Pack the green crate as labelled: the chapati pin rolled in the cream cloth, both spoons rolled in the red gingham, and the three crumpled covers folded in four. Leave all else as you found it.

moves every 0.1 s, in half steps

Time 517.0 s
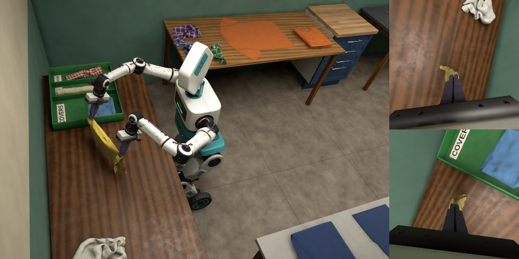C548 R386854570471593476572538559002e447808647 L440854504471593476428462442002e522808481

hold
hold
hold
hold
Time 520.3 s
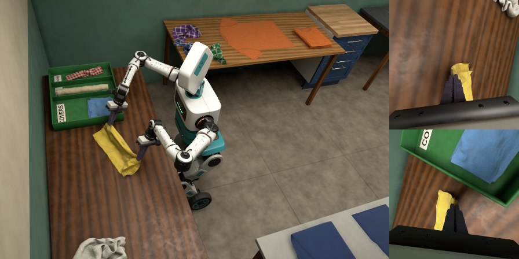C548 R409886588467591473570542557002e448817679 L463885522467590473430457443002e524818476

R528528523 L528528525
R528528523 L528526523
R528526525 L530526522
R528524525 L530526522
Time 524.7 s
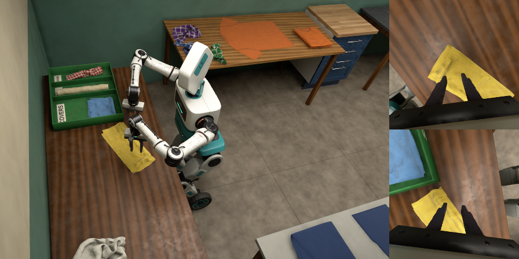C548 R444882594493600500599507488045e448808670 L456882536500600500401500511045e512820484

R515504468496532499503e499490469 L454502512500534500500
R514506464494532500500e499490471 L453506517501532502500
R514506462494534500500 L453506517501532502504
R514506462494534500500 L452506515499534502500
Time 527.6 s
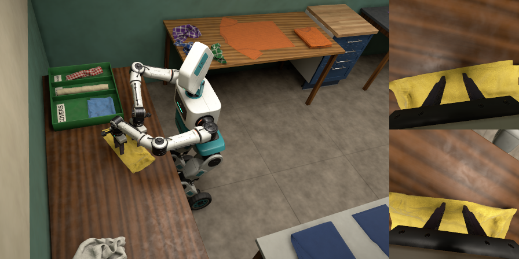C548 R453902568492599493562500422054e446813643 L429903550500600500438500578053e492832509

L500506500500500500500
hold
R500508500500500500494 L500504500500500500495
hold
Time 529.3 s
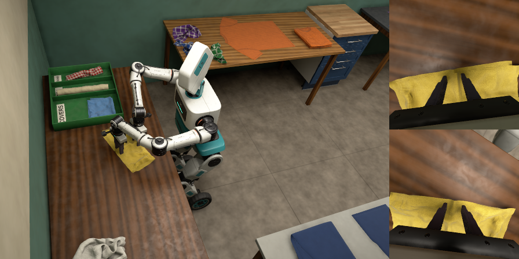C548 R453902568491599493562500422040e446813643 L428903550499600500438500578044e492832509

hold
L500504500500500500496
hold
hold
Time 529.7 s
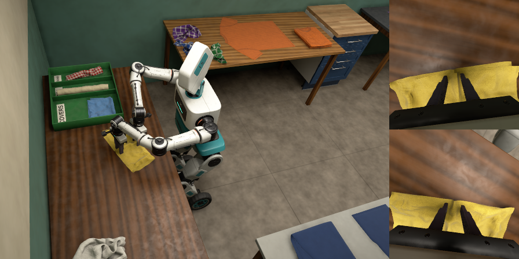C548 R453902568491599493562500422039e446813643 L429903549499600500438500578040e492832508

hold
R501508502500500500495 L500504500501500498495
hold
hold
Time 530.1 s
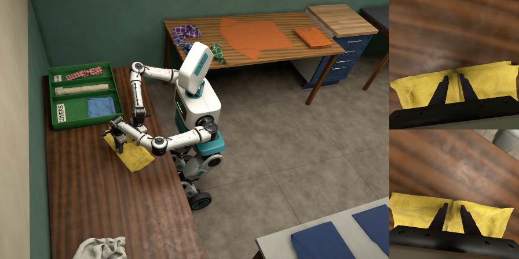C548 R453902568491599493562500422040e446813643 L429903549500600500438500578035e492832509

hold
hold
hold
R501508502502500499496 L500504500500500500495
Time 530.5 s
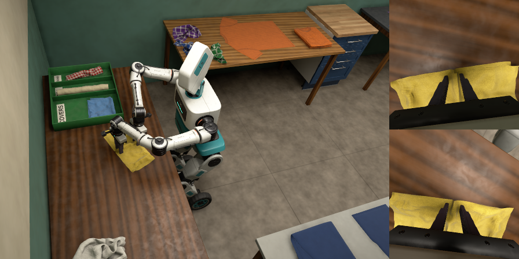C548 R453902568491599493562500422031e446813643 L429903549500600500438500578035e492832509

hold
hold
hold
hold
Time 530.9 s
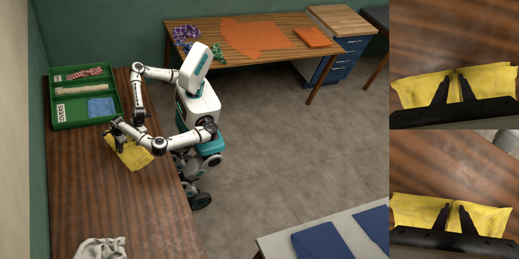C548 R453902568491599493562500422031e446813643 L428903550499600500438500578030e492832509

R499508502500500500500
R499508502500500500495 L500504500500500500496
hold
hold
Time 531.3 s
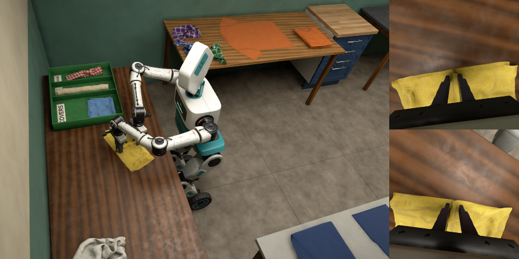C548 R453902568491599493562500422026e446813643 L428903550499600500438500578026e492832509

hold
R500508500500500500495 L500504500502500499495
hold
hold
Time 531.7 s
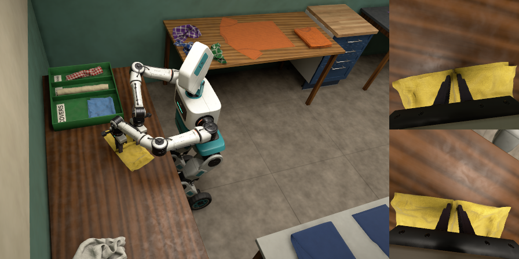C548 R453902568491599493562500421021e446813643 L428903550499600500438499578022e492832508

R501508502502500499495 L500506500500500500495
hold
hold
R500508500500500500495 L500504500499500498496
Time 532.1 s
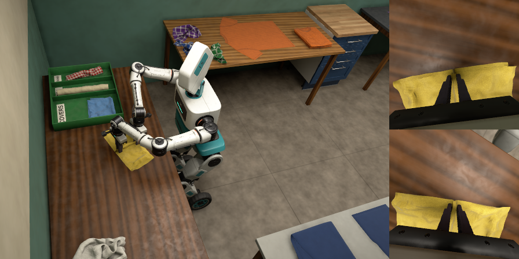C548 R453902568491599494562500421012e446813643 L428903550499600500438499578013e492832508

hold
hold
R499508502500500500496 L500504500500502500496
hold
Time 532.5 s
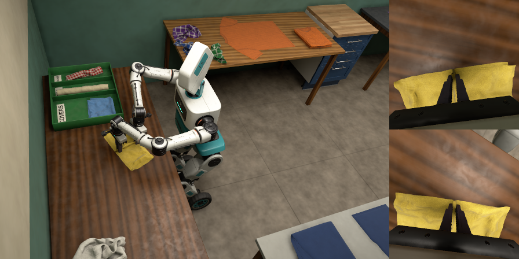C548 R453902568491599493562500421010e446813643 L428903550499600500438500579011e492832509

hold
R501508502502500499496 L500504500502500499494
R501508502502500499496 L500504500502500499494
R500508500
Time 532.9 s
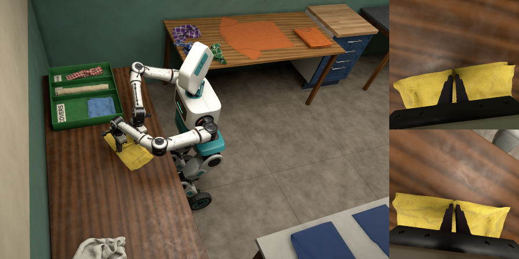C548 R453902568492599494562500421009e446813643 L428903550499600500438499579009e492832508

R500508500500500500495 L502506499499500498495
R501508502500500500495 L501506498499500498495
Re502494499
hold
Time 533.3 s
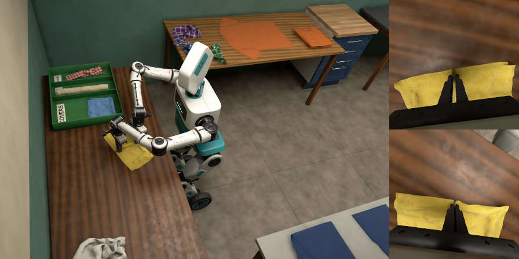C548 R453902568491599493562500421003e447812643 L428903550500600500438500579009e492833509

hold
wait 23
L500504500500498500510
L500504500500498500507
hold
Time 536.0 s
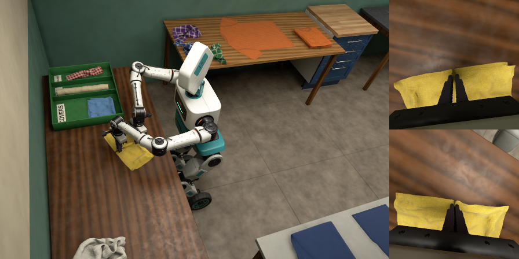C548 R453902568491599493562500421003e447812643 L428903550499600500438499578008e492833508

hold
hold
hold
L500506500500500500508
hold
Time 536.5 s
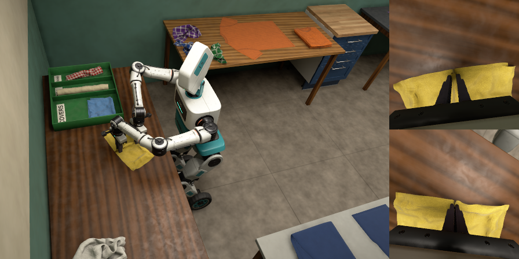C548 R453902568491599493562500421003e447812642 L428903550499600500438499578016e492833508

hold
hold
L501504498
hold
L502506499499502498508
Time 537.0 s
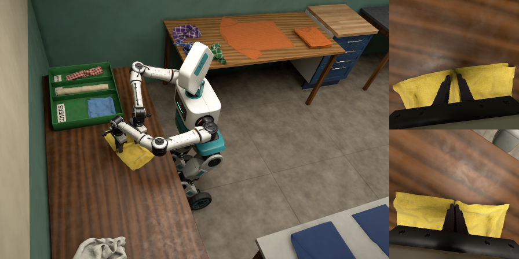C548 R453902568491599493562500421003e447812642 L428903550499600500438499578024e492833508

Le500492500
hold
hold
L499504498500500500508
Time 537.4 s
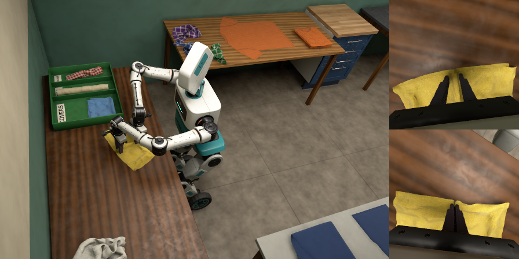C548 R453902568491599493562500421003e447812642 L428903550499600500438500579031e492832509

hold
hold
hold
L500504500502500499509
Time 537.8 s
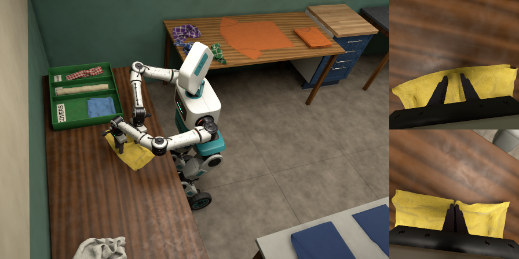C548 R453902568491599493562500421003e447812642 L428903550499600500438500579048e492832509

hold
hold
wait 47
L501506498499500498506
hold
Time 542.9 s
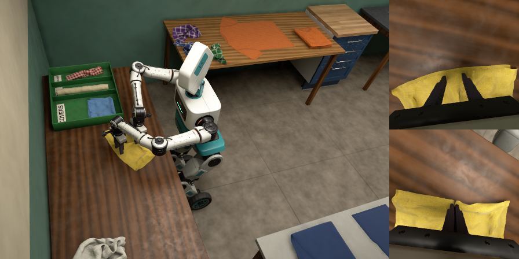C548 R453902568491599493562500421003e447812642 L428903550500600500438500579048e492832509

hold
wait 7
L500502500
L500498500
L501494498
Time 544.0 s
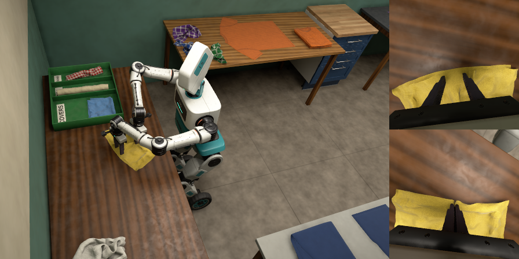C548 R453902568491599493562500421003e447812642 L429902550500600500438500579054e492832509

L501490498
L503492497
L503498495
L503500495
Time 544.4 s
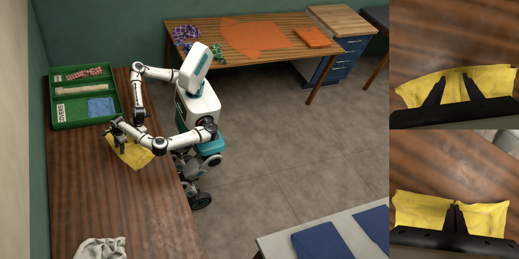C548 R453902568491599493562500421003e447812642 L429901549500600500438500579054e492831508

L501500498
hold
hold
L498506499
L498510499
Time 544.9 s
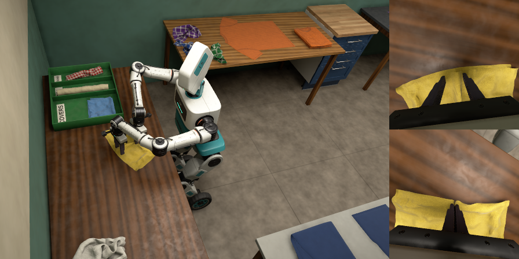C548 R453902568491599493562500421003e447812642 L429901548500600500438500579054e492831507

L498512499
L498510499
L500506500
hold
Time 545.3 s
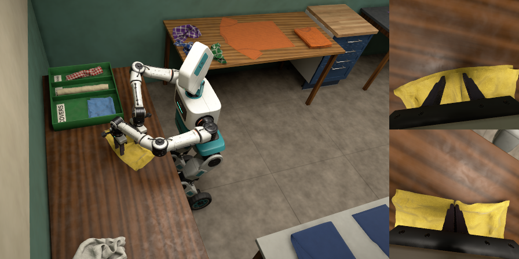C548 R453902568491599493562500421003e447812642 L429903548500600500438500579054e492832508

hold
L500504500500500500494
hold
hold
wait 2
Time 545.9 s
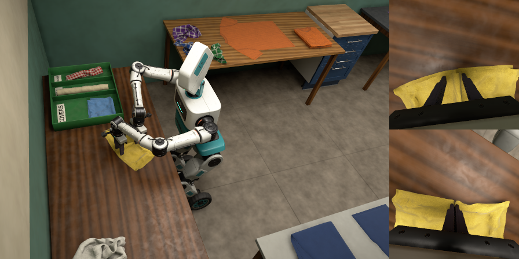C548 R453902568491599493562500421003e447812642 L429903548500600500438500579048e492832507

hold
L500506500500500500496
hold
hold
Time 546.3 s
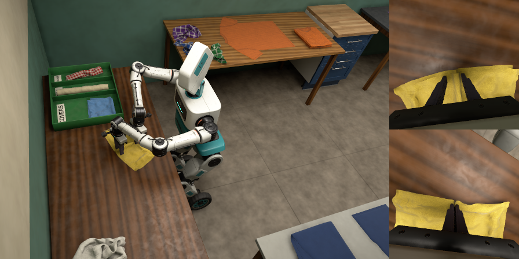C548 R453902568491599493562500421003e447812642 L429903548499600500438500579044e492832507

L499504498500500500495
hold
hold
L500504500502500499495
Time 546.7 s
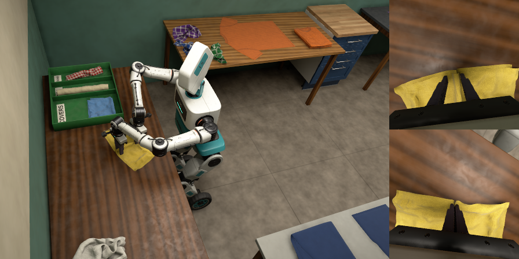C548 R453902568491599493562500421003e447812642 L429903548499600500438500579035e492832507

hold
hold
L500506500500500500496
hold
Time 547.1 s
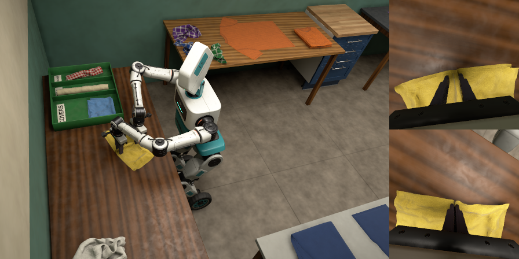C548 R453902568491599493562500421003e447812642 L429903548499600500438499579031e492832507

hold
L500504500499498498495
hold
L500506500500500500500
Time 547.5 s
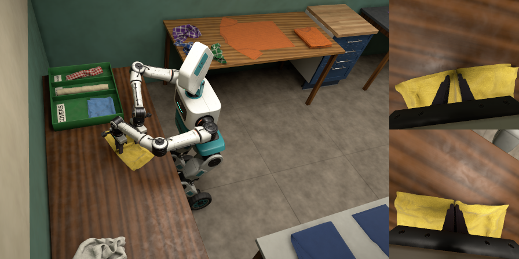C548 R453902568491599493562500421003e447812642 L429903548500600500438500578026e492832508

L500504500500500500495
hold
hold
L499504498502500499496
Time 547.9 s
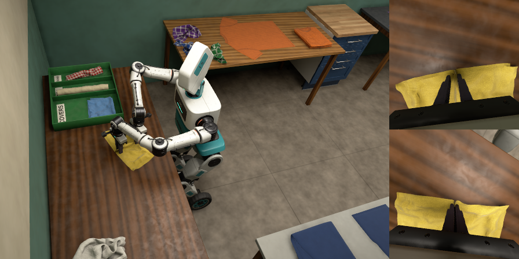C548 R453902568491599493562500421003e447812642 L429903548499600500438500578017e492832508

hold
hold
L502506499500500500495
hold
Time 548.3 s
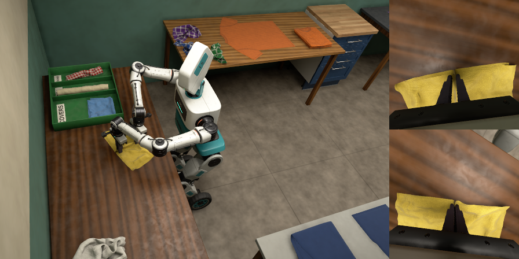C548 R453902568491599493562500421003e447812642 L429903548499600500438499578013e492832507

hold
L501506498499500498496
hold
hold
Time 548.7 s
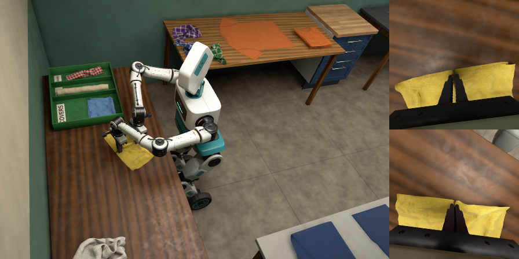C548 R453902568491599493562500421003e447812642 L429903548499600500438499578008e492832507

L499504498500500500497
hold
L501506498500500500504
L501506498499500498495
